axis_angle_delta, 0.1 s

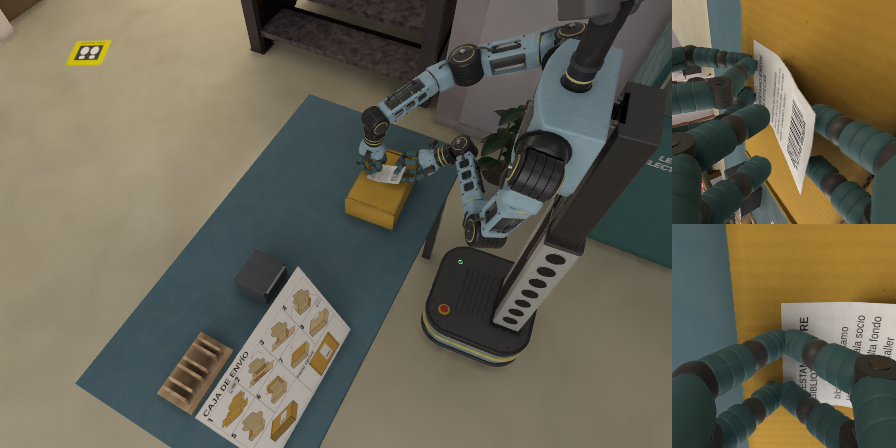R 526 17 877, 3 0 -100, -100 1 -3, 0, tips 19 -4 129, 19 5 129, -19 3 129, -19 -7 130. L 425 6 896, 79 24 -56, -56 -8 -83, 21, tips 18 21 131, 19 -16 131, -19 -16 131, -19 21 132. Base. Camera 174 980 2121, 25 -48 -84, -91 -41 -4

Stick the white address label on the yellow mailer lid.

right position: 0.3 -0.2 -1.1; rotation: 0.39 -0.91 0.15 0.3; gripper: 0.0; thumb: 0.0 2.6 -1.8; index: 0.0 -3.8 -3.0; middle: 0.0 -3.7 -3.1; ring: 0.0 3.8 -3.0
left position: -0.9 -0.1 0.1; rotation: -0.07 1.00 -0.03 0.8; thumb: 0.0 0.0 0.0; index: 0.0 0.1 0.0; middle: 0.0 0.0 0.0; ring: 0.0 0.0 -0.1
base: 0.0 0.0 0.0
